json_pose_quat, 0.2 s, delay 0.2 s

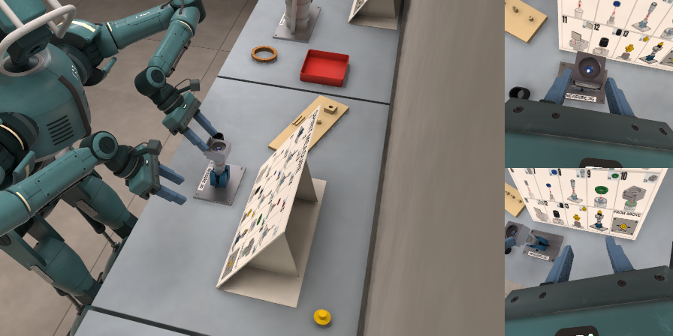R 454 -138 210, 65 29 -70, 41 -91 0, 52. L 442 96 158, 69 -4 -73, -5 -100 0, 54. Base. Camera 818 -903 1092, -18 69 -70, 97 25 1
{"right": {"position": [0.454, -0.138, 0.210], "rotation": [0.082, -0.902, -0.194, -0.377], "gripper": 0.052}, "left": {"position": [0.442, 0.096, 0.158], "rotation": [0.011, 0.929, -0.024, 0.369], "gripper": 0.054}, "base": [0.000, 0.000, 0.000]}

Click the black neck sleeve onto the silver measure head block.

{"right": {"position": [0.444, -0.071, 0.210], "rotation": [0.103, -0.893, -0.246, -0.362]}, "left": {"position": [0.439, 0.123, 0.188], "rotation": [0.011, 0.931, -0.017, 0.365]}}
